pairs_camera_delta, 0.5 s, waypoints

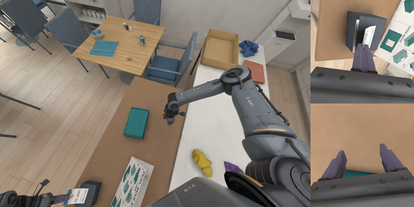R 104 125 830, 0 42 91, 17 90 -41, 75. L -534 565 622, 57 41 71, 81 -14 -56, 0. Base. Camera 939, 0 -42 -91

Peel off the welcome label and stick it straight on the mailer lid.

R: position x=+0 y=+0 z=+0 | L: position x=+0 y=-23 z=-52 rotation rx=+0.0 ry=+0.1 rz=-0.1 grip=-1 | base forward=+0 left=+0 turn_left=+0.0
